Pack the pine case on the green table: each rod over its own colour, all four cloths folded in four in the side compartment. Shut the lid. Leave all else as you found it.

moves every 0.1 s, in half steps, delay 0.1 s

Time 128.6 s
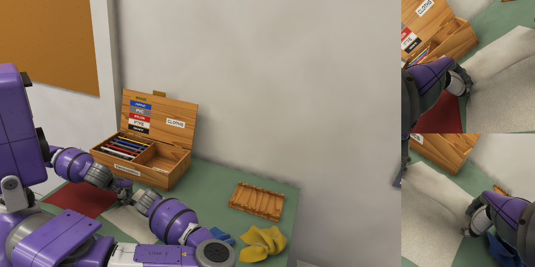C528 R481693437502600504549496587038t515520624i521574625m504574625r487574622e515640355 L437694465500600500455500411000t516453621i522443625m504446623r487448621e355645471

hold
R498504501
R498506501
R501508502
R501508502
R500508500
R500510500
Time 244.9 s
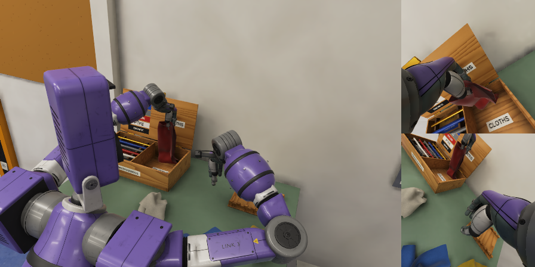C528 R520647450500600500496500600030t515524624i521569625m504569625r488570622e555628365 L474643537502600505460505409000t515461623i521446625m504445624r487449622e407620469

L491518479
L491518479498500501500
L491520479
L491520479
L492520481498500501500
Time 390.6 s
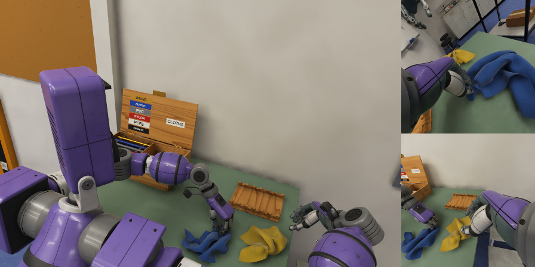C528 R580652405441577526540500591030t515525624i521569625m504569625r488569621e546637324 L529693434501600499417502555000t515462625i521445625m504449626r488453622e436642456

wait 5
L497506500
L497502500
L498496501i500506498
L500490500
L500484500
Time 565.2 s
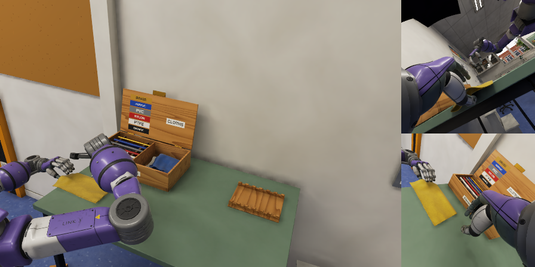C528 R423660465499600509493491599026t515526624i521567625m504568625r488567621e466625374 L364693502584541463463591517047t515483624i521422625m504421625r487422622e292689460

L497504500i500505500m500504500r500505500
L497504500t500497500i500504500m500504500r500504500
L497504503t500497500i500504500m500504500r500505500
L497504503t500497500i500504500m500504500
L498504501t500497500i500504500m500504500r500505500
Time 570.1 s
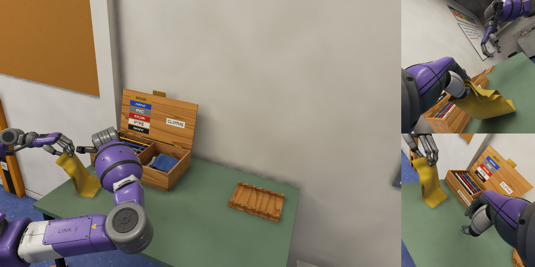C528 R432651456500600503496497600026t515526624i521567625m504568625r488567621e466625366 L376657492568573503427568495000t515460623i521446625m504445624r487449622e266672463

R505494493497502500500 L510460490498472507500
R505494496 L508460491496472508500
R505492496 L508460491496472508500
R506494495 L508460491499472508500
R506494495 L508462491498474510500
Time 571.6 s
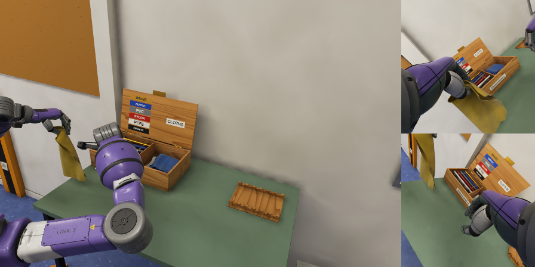C528 R435647453500600500498500600026t515526624i521567625m504568625r488567621e466623365 L377631489530592526437540433000t515460623i521446625m504445624r487449622e291644480

R502500499 L495478504486478511500e522440502
L494478505486478511500e516440500
R502500499 L494480505487478513500e510436497
Re500500500 L494480505487478513500e511438494
L494480505489478512500e509444492
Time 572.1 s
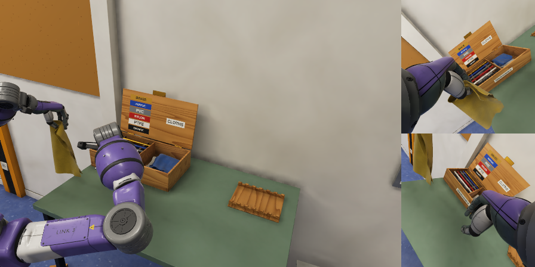C528 R435647453500600500498500600026t515526624i521567625m504568625r488567621e466623365 L375626490515597519449523417000t515460623i521446625m504445624r487449622e297629480

R502500499 L495484504491484508500e509458492
L497488503494490505500e508470494
L498494501497494503500
hold
hold
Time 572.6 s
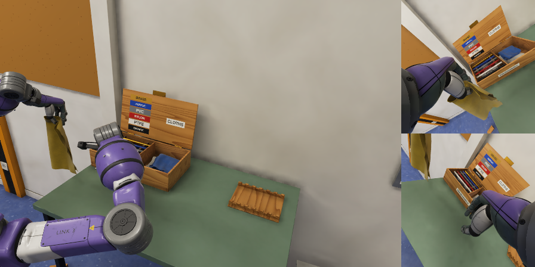C528 R435647453500600500498500600026t515526624i521567625m504568625r488567621e466623364 L373622491506599512460514409000t515460623i521446625m504445624r487449622e299619479

hold
hold
hold
hold
hold
B501498500
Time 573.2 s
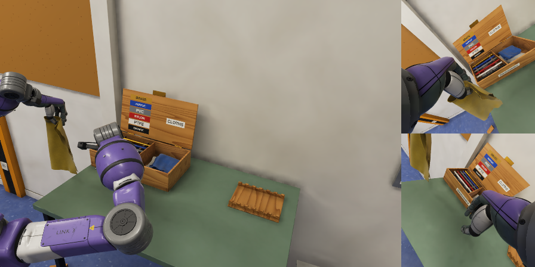C528 R435647453500600500498500600026t515526624i521567625m504568625r488567621e466623364 L373622491506599512460514409000t515460623i521446625m504445624r487449622e299619479

B502495500
B503491500
B505487500
B506483500
B507479500
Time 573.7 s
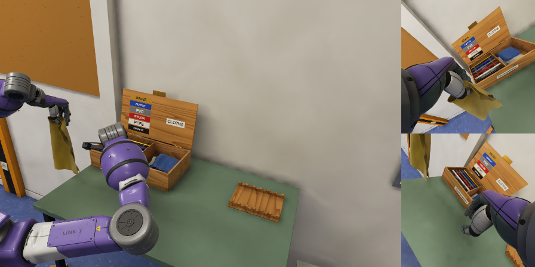C528 R440647452500600500498500600026t515526624i521567625m504568625r488567621e470623364 L378622491506599512460514409000t515460623i521446625m504445624r487449622e303619478

R500500500 B508476500
B510474500
B511471501
B512468501
B512466500
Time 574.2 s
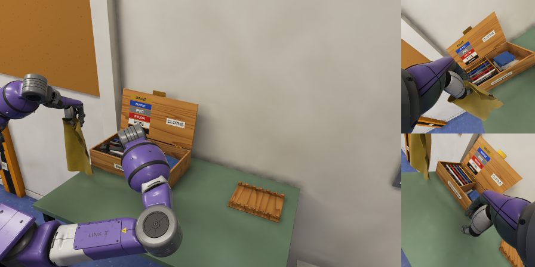C528 R454647452500600500497500600026t515526624i521567625m504568625r488567621e484623363 L392622490506599512460514409000t515460623i521446625m504445624r487449622e317619477

B513464500
B513463500
L501500502 B513463500
B514462500
B514461501
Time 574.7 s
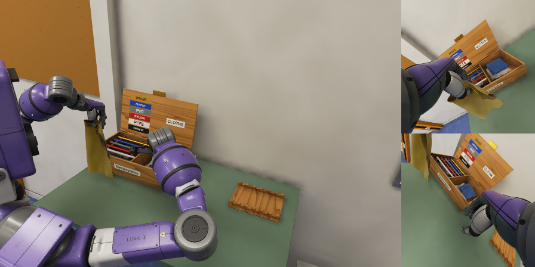C528 R475647450500600500497500600026t515526624i521567625m504568625r488567621e504623362 L413622488506599512460514409000t515460623i521446625m504445624r487449622e337619476

B514461501
B514462500
B514463500
B513464500
B512465501
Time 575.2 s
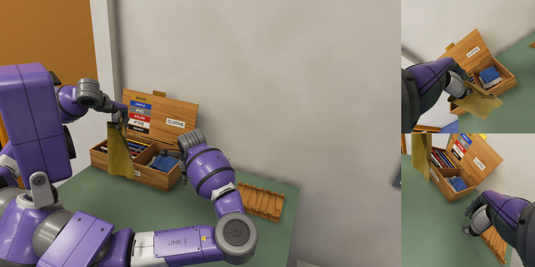C528 R497647448500600500497500600026t515526624i521567625m504568625r488567621e526623360 L435622487506599512460514409000t515460623i521446625m504445624r487449622e359619474

B512467501
B511470500
B510473500
B509476500
B507480500
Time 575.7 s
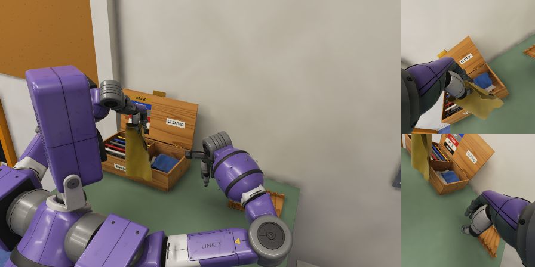C528 R514647447500600500497500600026t515526624i521567625m504568625r488567621e545623359 L452622485506599512460514409000t515460623i521446625m504445624r487449622e377619473

B506483500
B505486500
B504489500
B502493500
hold
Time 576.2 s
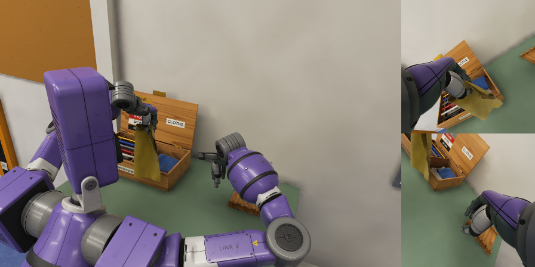C528 R523647447500600500497500600026t515526624i521567625m504568625r488567621e554623358 L461622485506599512460514409000t515460623i521446625m504445624r487449622e386619472

hold
hold
hold
hold
hold
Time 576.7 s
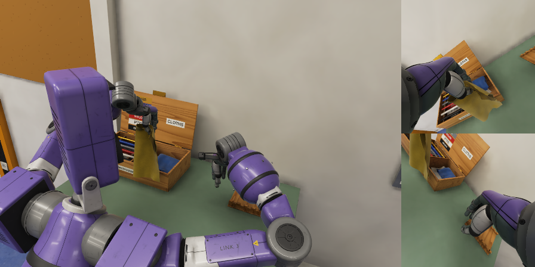C528 R523647446500600500497500600026t515526624i521567625m504568625r488567621e554623358 L461622485506599512460514409000t515460623i521446625m504445624r487449622e387619472

hold
hold
hold
hold
hold
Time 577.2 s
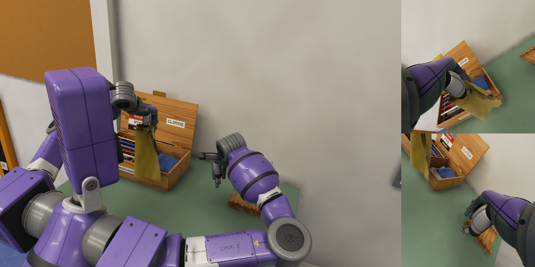C528 R523647446500600500497500600026t515526624i521567625m504568625r488567621e554623358 L461622485506599512460514409000t515460623i521446625m504445624r487449622e387619472

hold
hold
hold
hold
hold
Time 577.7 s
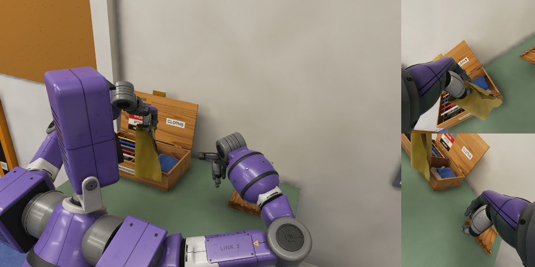C528 R523647446500600500497500600026t515526624i521567625m504568625r488567621e554623358 L461622485506599512460514409000t515460623i521446625m504445624r487449622e387619472

hold
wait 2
L501492504
L502482509500502500500e496482495
L501472514500504500500e488470492
L499466518500506500500e486462488
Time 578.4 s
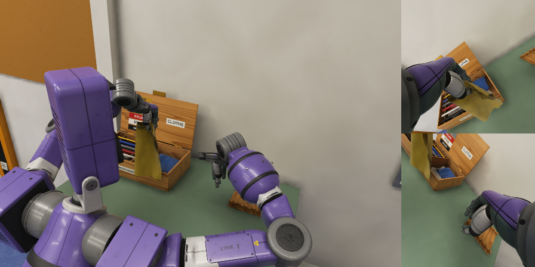C528 R523647446500600500497500600026t515526624i521567625m504568625r488567621e554623358 L461620486506599512459514410000t515460623i521446625m504445624r487449622e387617471

L501464520500506500500e487462487
L502466524502506499500e495474491
L505476532502504499500e502490496
L504484537500504500500
L505492542500504500500
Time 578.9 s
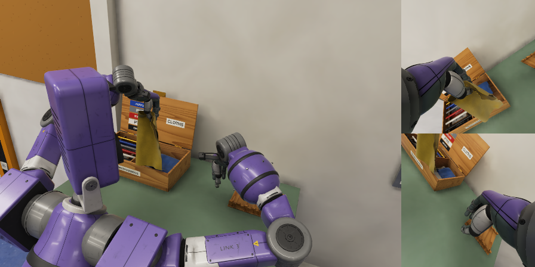C528 R523647446500600500497500600026t515526624i521567625m504568625r488567621e554623358 L462611493506599512455514412000t515460623i521446625m504445624r487449622e385610469

L505498542502504499500
L505500542
L505500542500502500500
L505504542500504500500
L506510539
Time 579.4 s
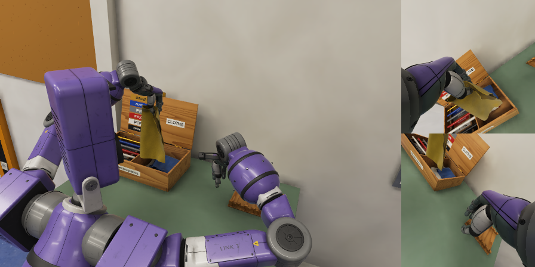C528 R523647446500600500497500600026t515526624i521567625m504568625r488567621e554623358 L463611504507599512452513413000t515460623i521446625m504445624r487449622e387610469

L505516532502502499500
L504520525502502499500
L502526519500502500500
L503530513
L503530510
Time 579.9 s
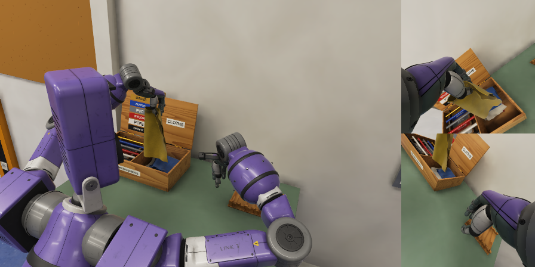C528 R523647446500600500497500600026t515526624i521567625m504568625r488567621e554623358 L464616511507599512450514414000t515460623i521446625m504445624r487449622e388614470

L502528509502502499500
L502530509
L502530509
L502524509
L502516506
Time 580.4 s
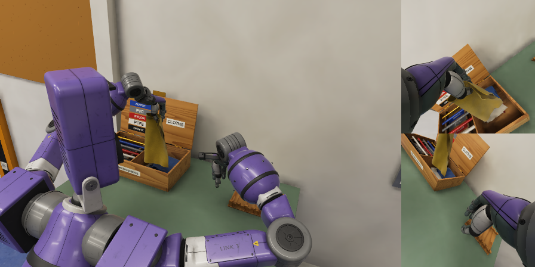C528 R523647446500600500497500600026t515526624i521567625m504568625r488567621e554623358 L465624514508599512450514415000t515460623i521446625m504445624r487449622e386619472

L501508502
hold
hold
hold
hold
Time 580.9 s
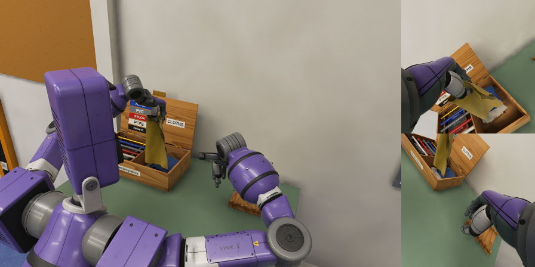C528 R523647446500600500497500600026t515526624i521567625m504568625r488567621e554623358 L465626514508599512450514415000t515460623i521446625m504445624r487449622e386620472

hold
hold
hold
hold
L500506500498502501500
L501512502
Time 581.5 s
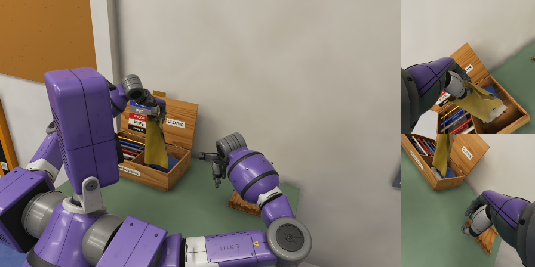C528 R523647446500600500497500600026t515526624i521567625m504568625r488567621e554623358 L465626514508599512449514415000t515460623i521446625m504445624r487449622e386620472

L500520503500502500500
L498526501500502500500
L498528504500504500500
L499526506
L502524509
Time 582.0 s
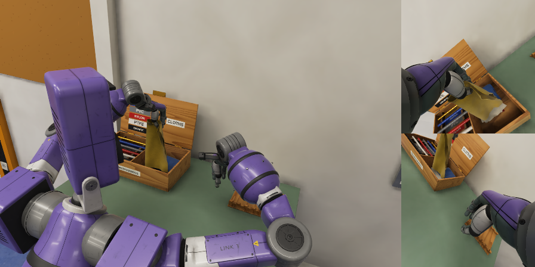C528 R523647446500600500497500600026t515526624i521567625m504568625r488567621e554623358 L465632515508599512447514416000t515460623i521446625m504445624r487449622e385624473

L504522512
L507522515503500500500
L509520518
L509518518502500499500
L508516519502500499500
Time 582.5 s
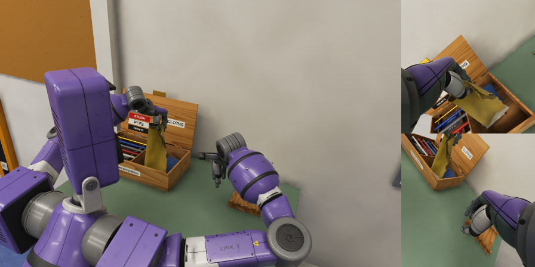C528 R523647446500600500497500600026t515526624i521567625m504568625r488567621e554623358 L467637519508599513447515417000t515460623i521446625m504445624r487449622e385627473

L506518521503498497500
L508518519
L508518517502498499500
L508516517502498499500
L508518517502498499500
